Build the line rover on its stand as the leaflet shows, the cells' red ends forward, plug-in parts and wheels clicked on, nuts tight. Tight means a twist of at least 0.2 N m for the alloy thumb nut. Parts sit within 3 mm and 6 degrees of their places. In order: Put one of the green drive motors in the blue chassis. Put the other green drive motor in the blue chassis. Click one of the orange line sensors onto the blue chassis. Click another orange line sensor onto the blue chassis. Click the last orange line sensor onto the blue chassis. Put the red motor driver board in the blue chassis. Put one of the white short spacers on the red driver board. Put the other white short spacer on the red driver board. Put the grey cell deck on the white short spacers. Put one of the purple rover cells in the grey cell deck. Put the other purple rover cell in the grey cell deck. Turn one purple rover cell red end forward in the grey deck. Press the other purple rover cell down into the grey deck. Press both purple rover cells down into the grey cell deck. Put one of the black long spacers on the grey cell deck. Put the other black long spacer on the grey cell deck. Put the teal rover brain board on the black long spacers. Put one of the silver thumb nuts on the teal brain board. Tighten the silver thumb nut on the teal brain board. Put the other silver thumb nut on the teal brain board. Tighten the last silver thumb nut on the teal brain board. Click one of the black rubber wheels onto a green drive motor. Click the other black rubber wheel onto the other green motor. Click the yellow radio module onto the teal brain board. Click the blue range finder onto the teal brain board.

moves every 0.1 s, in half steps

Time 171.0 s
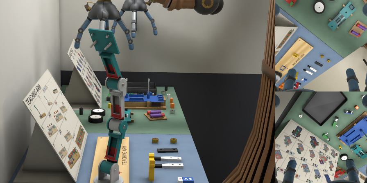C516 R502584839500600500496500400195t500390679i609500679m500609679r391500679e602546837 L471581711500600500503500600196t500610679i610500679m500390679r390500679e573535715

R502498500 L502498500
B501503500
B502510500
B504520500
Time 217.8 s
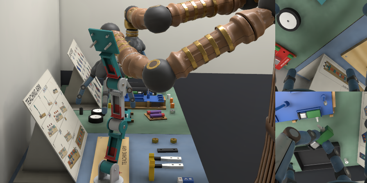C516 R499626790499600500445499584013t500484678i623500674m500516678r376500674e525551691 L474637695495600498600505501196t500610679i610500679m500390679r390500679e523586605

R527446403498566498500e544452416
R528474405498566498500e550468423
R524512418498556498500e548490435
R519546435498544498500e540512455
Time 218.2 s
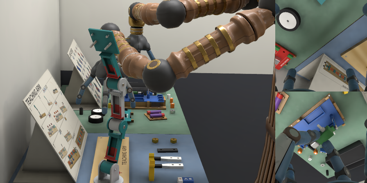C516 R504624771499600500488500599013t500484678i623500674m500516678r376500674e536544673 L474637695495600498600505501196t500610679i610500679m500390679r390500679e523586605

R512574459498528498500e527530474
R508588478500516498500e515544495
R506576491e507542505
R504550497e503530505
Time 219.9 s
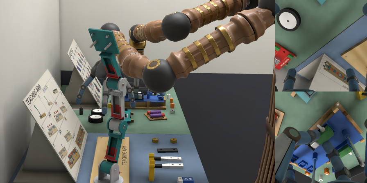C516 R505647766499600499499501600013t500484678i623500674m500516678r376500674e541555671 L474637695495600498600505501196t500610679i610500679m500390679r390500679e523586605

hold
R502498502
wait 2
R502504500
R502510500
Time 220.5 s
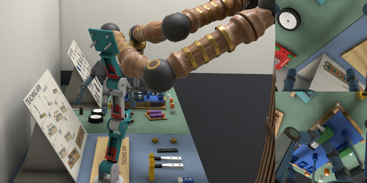C516 R505648766499600499499501600013t500484678i623500674m500516678r376500674e541555671 L474637695495600498600505501196t500610679i610500679m500390679r390500679e523586605

hold
Rt500511494i505500497m500484491r496500498
R502500502t500504498i502500499m500494497r499500499
Rt500499500i500500501m500501500r501500500
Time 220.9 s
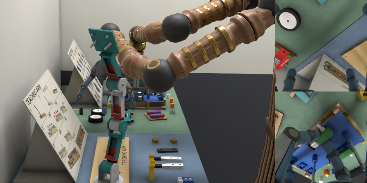C516 R505648766499600499499501600014t500482679i625500674m500516678r375500673e541556671 L474637695495600498600505501196t500610679i610500679m500390679r390500679e523586605

Rt500499500i499500501r501500501
Rt500499500m500502500r504500502
Rt500498499m500502499
Rt500494500i507500495m500506500r493500496
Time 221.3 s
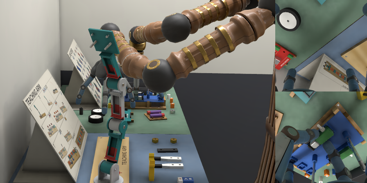C516 R505649766499600499499501600019t500480678i624500674m500519678r379500675e541556671 L474637695495600498600505501196t500610679i610500679m500390679r390500679e523586605

Rt500490500i512500492m500511500r484500490
Ri516500489
Ri512500491
Rr490500492
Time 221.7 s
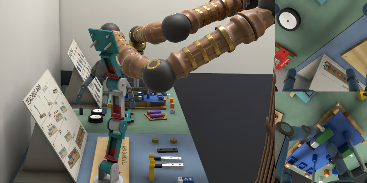C516 R505649766499600499499501600038t500471679i638500664m500529678r364500666e541556671 L474637695495600498600505501196t500610679i610500679m500390679r390500679e523586605

Ri505500496r491500492
Ri505500496r492500493
Ri505500496
Ri505500495r495500496
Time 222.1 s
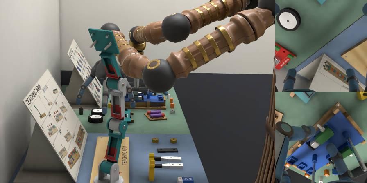C516 R505649766499600499499501600039t500471679i643500661m500530679r358500661e541556671 L474637695495600498600505501196t500610679i610500679m500390679r390500679e523586605

Rr495500496
Ri504500496
hold
R502488500e496490503 L502488500e498490502
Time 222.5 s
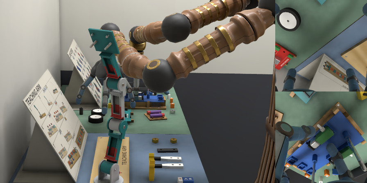C516 R505648766499600499499501600039t500471679i642500661m500530679r356500659e541556671 L474637695495600498600505501196t500610679i610500679m500390679r390500679e523586605

R502472500r498500498e496472503 L502472500e498472502
R502458502e498460502 L502456502e498458502
R504452501i505500496e498458502 L504450501e499454504
R502450502e498456502 L502450502e498454502
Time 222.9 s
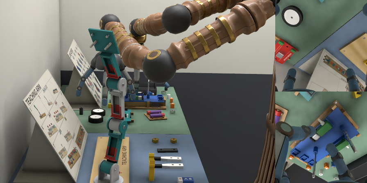C516 R505639766499600499499501600039t500471679i645500659m500530679r356500659e541548671 L474627695495600498600505501196t500610679i610500679m500390679r390500679e523578605

R500456500i503500497e496458503 L502456500e498456502
R500470500e497466505 L502470500e500462502
R502486502 L502486502
hold
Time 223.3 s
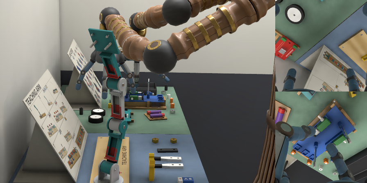C516 R505634766499600499499501600039t500471679i646500657m500530679r356500659e541541671 L474622695495600498600505501196t500610679i610500679m500390679r390500679e523571605

hold
hold
L502498500
R502496500
R502480500
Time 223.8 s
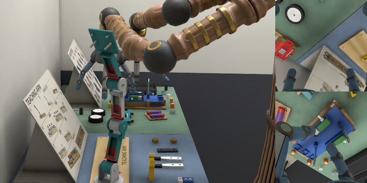C516 R505633766499600499499501600039t500471679i646500657m500530679r356500659e541541671 L474622695495600498600505501196t500610679i610500679m500390679r390500679e523571605

R506464501500502500500
R524456499500502502500
R547456499501502506500t500503500m500498500r498500498
R575466495500504510500t500505500m500496500
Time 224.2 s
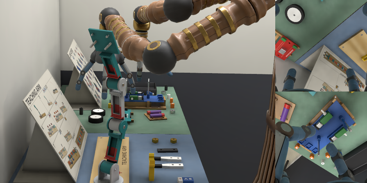C516 R510625766497600500500500600038t500471679i646500657m500529679r356500660e543537667 L474622695495600498600505501196t500610679i610500679m500390679r390500679e523571605

R596478493500506512500t500505500e531492469
R607498493500506512500t500505500m500496500e533504471
R605518495500506510500t500504500m500496500e530520478
R589546498501504506500m500496500
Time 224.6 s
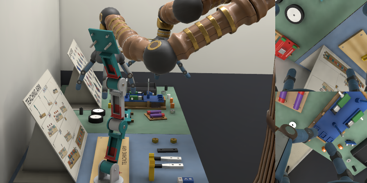C516 R532624764487599501505499600027t500478679i646500657m500525679r357500660e550538661 L474622695495600498600505501196t500610679i610500679m500390679r390500679e523571605

R571568500500502502500t500502499i499500501m500498499
R556576505t500506497i496500504m500492496r499500499
R544570507t500501500i500500501m500499500r497500497
R531554510t500503499i498500502m500495498r499500499
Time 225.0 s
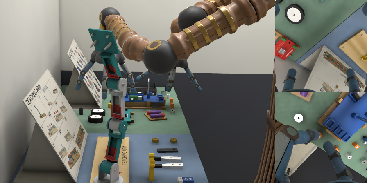C516 R544640764486599502506499600017t500482677i645500659m500519677r358500661e555550661 L474622695495600498600505501196t500610679i610500679m500390679r390500679e523571605

R519534513t500505497i496500504m500492496r502500502
R510516508t500498501i501500499m500501502r496500496
Rt500498501m500502501r496500496
Rt500501500i499500500m500499500r499500499
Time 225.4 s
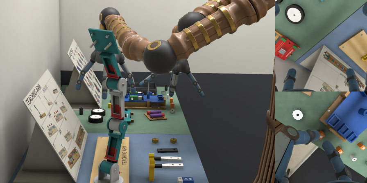C516 R547644765486599502506499600016t500482678i644500659m500518677r356500660e555554663 L474622695495600498600505501196t500610679i610500679m500390679r390500679e523571605

Rt500497501i502500498m500503501r498500498
R502502502m500503502
R506514509t500496502r498500498
R509526516
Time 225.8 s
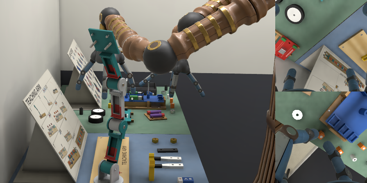C516 R547646766486599502506499600021t500479678i646500658m500520678r355500658e555555663 L474622695495600498600505501196t500610679i610500679m500390679r390500679e523571605

R510538518
R509542516
R508538511
R507530507
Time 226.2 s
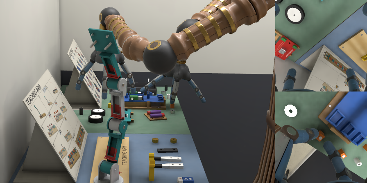C516 R549654769486599501506499600021t500479679i646500658m500520679r354500657e554561667 L474622695495600498600505501196t500610679i610500679m500390679r390500679e523571605

R505524503
R505518503
R505510503
hold
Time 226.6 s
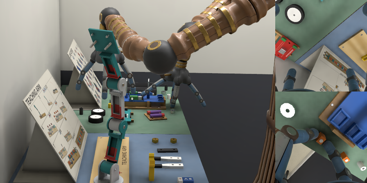C516 R549659770486599502506499600021t500479679i646500658m500520679r354500657e555564668 L474622695495600498600505501196t500610679i610500679m500390679r390500679e523571605

hold
Rt500503500m500498500
Rt500505500m500496500
Rt500505500
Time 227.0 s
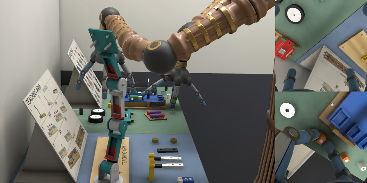C516 R549659770486599502506499600016t500483679i646500658m500518679r354500657e555564668 L474622695495600498600505501196t500610679i610500679m500390679r390500679e523571605

Rt500505500m500495500
Rt500505500m500495500
Rt500501500m500498500
Rt500507495i498500502m500490494r502500502
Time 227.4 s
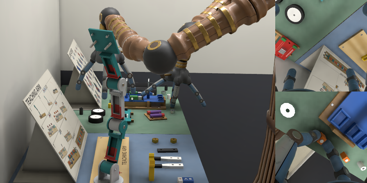C516 R549659770486599502506499600011t500485680i646500658m500516680r354500657e555564668 L474622695495600498600505501196t500610679i610500679m500390679r390500679e523571605

Rt500515490i492500506m500479486r506500505
Rt500521486m500472480r508500506
Rt500519488i492500506m500474482r508500506
Rt500519488i492500506r508500506
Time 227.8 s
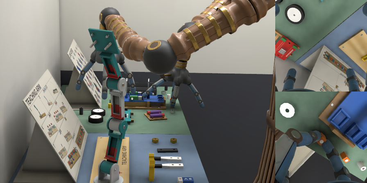C516 R549659770486599502506499600007t500486678i637500664m500514678r363500664e555564668 L474622695495600498600505501196t500610679i610500679m500390679r390500679e523571605

Ri492500505r508500505
Ri492500505r508500505
R502496500i492500505r508500505
R500480498i492500505r508500504
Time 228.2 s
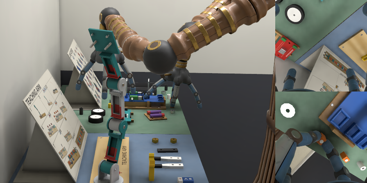C516 R549658770486599502506499600007t500486678i628500670m500514678r372500670e555564668 L474622695495600498600505501196t500610679i610500679m500390679r390500679e523571605

R497464496i492500505r507500504
R496450493i492500504r507500504
R494440491i492500504
R488436490i493500503r505500503
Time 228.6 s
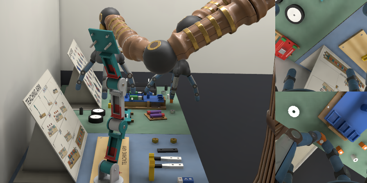C516 R547646768486599502506499600007t500486678i619500675m500514678r380500675e554558665 L474622695495600498600505501196t500610679i610500679m500390679r390500679e523571605

R480438494r505500503
R474452503
R468474515498498500500 L502498502
R463504528500494500500
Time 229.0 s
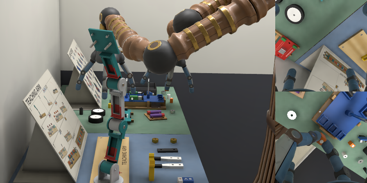C516 R541638769486599501504500600007t500486678i616500676m500514678r384500677e551552665 L474622695495600498600505501196t500610679i610500679m500390679r390500679e523571605

R463526538500492500500
R472532532500494500500
R484528522500496502500
R494514509
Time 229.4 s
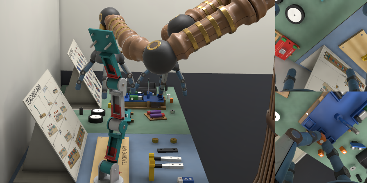C516 R535644775486599500500500600007t500486678i616500676m500514678r384500677e547558672 L474622695495600498600505501196t500610679i610500679m500390679r390500679e523571605

hold
hold
hold
R502508500502500500500
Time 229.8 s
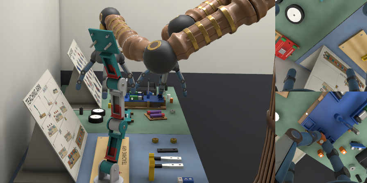C516 R535645775486599501500499600007t500486678i616500676m500514678r384500677e547558672 L474622695495600498600505501196t500610679i610500679m500390679r390500679e523571605

R502514500504500499500
R502512500
R502508500
R502508502
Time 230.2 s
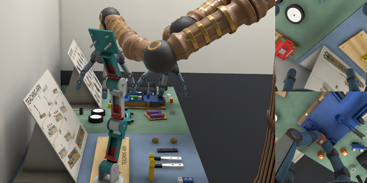C516 R535647775486599502500498600007t500486678i616500676m500514678r384500677e548559671 L474622695495600498600505501196t500610679i610500679m500390679r390500679e523571605

R500508502
hold
R502504500
hold
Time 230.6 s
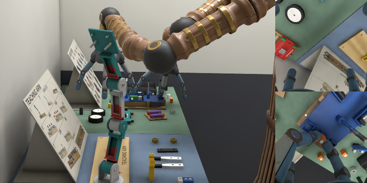C516 R535649775486599502500498600007t500486678i616500676m500514678r384500677e549560672 L474622695495600498600505501196t500610679i610500679m500390679r390500679e523571605

hold
hold
R502504502
R502508502
R502508502
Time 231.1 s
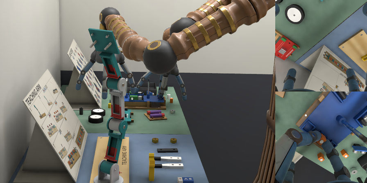C516 R535650775486599502500498600007t500487678i616500676m500514678r384500677e549560672 L474622695495600498600505501196t500610679i610500679m500390679r390500679e523571605

R502508500
R502508500
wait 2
R502504502
R502500502t500514492m500480488
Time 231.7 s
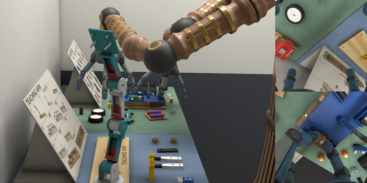C516 R535650775486599503500497600007t500487678i616500676m500514677r384500677e549560672 L474622695495600498600505501196t500610679i610500679m500390679r390500679e523571605

R502500500t500505497m500493496
R502500500t500499500m500501500
Rm500501500
Rt500498500m500501500
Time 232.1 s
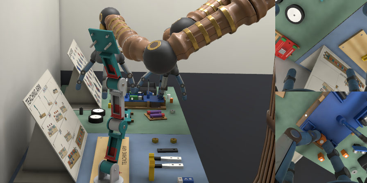C516 R535650775486599502500498600011t500485678i616500676m500516678r384500677e549560672 L474622695495600498600505501196t500610679i610500679m500390679r390500679e523571605

Rt500498499m500502499
Rt500496499i502500499m500503499r498500499
Rm500504500
Rt500497500i505500498m500502500r495500497
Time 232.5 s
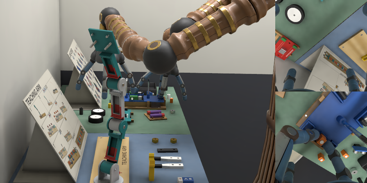C516 R535650775486599502500498600018t500481677i617500676m500519678r383500677e549560672 L474622695495600498600505501196t500610679i610500679m500390679r390500679e523571605

Rt500498501i514500493m500502501r484500491
Ri517500490r483500490
Rt500499501i516500490r484500490
Ri513500491r488500491
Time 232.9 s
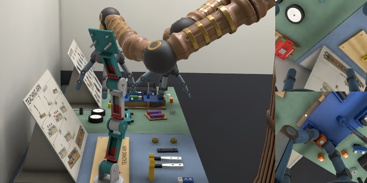C516 R535650775486599502500498600020t500480678i635500666m500520678r365500666e549560672 L474622695495600498600505501196t500610679i610500679m500390679r390500679e523571605

Rr491500494
Rt500498501i505500496
hold
hold
Rr499500499
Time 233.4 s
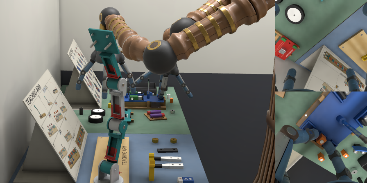C516 R535650775486599502500498600021t500480678i642500661m500520678r358500661e549560672 L474622695495600498600505501196t500610679i610500679m500390679r390500679e523571605

Rt500498501
hold
Rt500497501
hold
Rt500497502
R502490500
R502470500
R502450500t500499500i501500500r497500497e487472496
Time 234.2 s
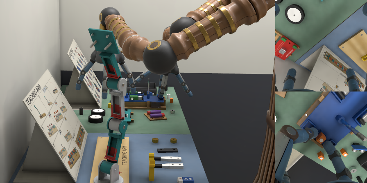C516 R535647775486599502500498600023t500477680i642500661m500520678r359500662e549559671 L474622695495600498600505501196t500610679i610500679m500390679r390500679e523571605

R502438502t500501499i502500498r496500496e485466495
R502446512500500498500t500499499i502500498m500503501r495500496
R502464528499500496500i501500499r497500497
R499486557498498492500i503500497r495500496
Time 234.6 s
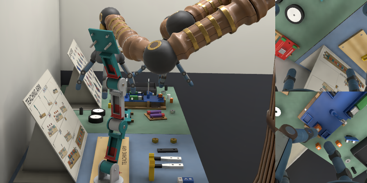C516 R535636778487599502500498600026t500477679i641500662m500522679r356500660e544554673 L474622695495600498600505501196t500610679i610500679m500390679r390500679e523571605

R497504586498498488500i503500497r498500498
R497518598497498486500i505500496m500501500
R499526596500498488500i505500496
R501526577500500492500e468526576
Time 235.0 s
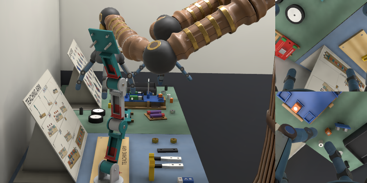C516 R535639798497600500498500600027t500476679i642500661m500523679r354500658e534562694 L474622695495600498600505501196t500610679i610500679m500390679r390500679e523571605

R501526547501500494500i504500497
R502518522
R501508506
hold
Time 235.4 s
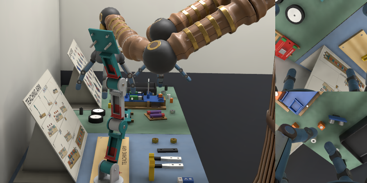C516 R535643805500600500498500600027t500476679i645500658m500523679r354500658e531565701 L474622695495600498600505501196t500610679i610500679m500390679r390500679e523571605

R502498498
hold
hold
R502516500
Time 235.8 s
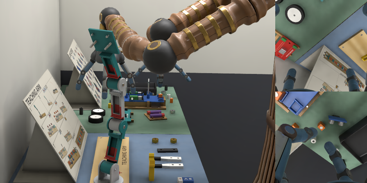C516 R535643805500600500498500600027t500476679i645500658m500523679r354500658e532565701 L474622695495600498600505501196t500610679i610500679m500390679r390500679e523571605

R500532500
R500542500
R502546500
R502540500
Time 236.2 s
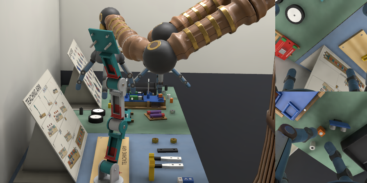C516 R535652805500600500498500600027t500476679i645500658m500523679r354500658e534569701 L474622695495600498600505501196t500610679i610500679m500390679r390500679e523571605

R502532500
R502524500
R502518500
R502510500
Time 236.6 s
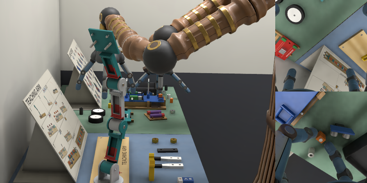C516 R535658805500600500498500600027t500476679i645500658m500523679r354500658e535572702 L474622695495600498600505501196t500610679i610500679m500390679r390500679e523571605

hold
hold
Rt500503500m500497500
Rt500505500m500495500
Rt500505500m500495500
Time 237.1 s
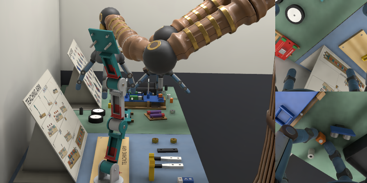C516 R535659805500600501498499600023t500479679i645500658m500521679r354500658e535572702 L474622695495600498600505501196t500610679i610500679m500390679r390500679e523571605

Rt500505500m500494500
Rt500505500m500494500
Rt500506500m500494500
Rt500505497i500500499m500493496
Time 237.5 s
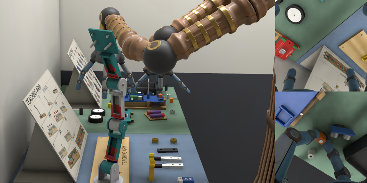C516 R535659805500600501498499600014t500483680i645500658m500517680r354500658e535572702 L474622695495600498600505501196t500610679i610500679m500390679r390500679e523571605

Rt500512492i497500502m500483488r506500505
Rt500518487i494500505m500473480r508500506
Rt500520487i493500505m500472480r508500506
Rt500519488i494500504m500472482r508500506
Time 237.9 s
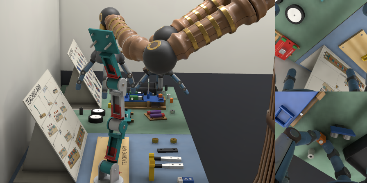C516 R535659805500600501498499600011t500484678i635500667m500516678r362500663e535572702 L474622695495600498600505501196t500610679i610500679m500390679r390500679e523571605

Ri496500503r508500506
Ri499500500r508500505
Ri501500499r508500505
Rr508500505
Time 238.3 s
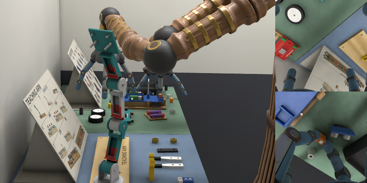C516 R535659805500600501498499600011t500485678i626500673m500516678r371500670e535572702 L474622695495600498600505501196t500610679i610500679m500390679r390500679e523571605

R502496500r508500505
R502478500i504500497r509500505
R502454498r508500504e487476496
R502436489500498500500e485468489
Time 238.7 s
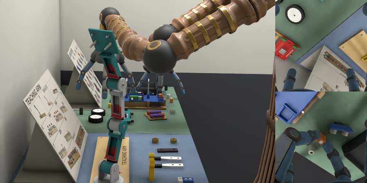C516 R535654805500600501498499600011t500485678i623500675m500516678r381500676e534569701 L474622695495600498600505501196t500610679i610500679m500390679r390500679e523571605

R502424479500494500500
R502416467500490500500
R502414459498482500500
R504430458498464498500
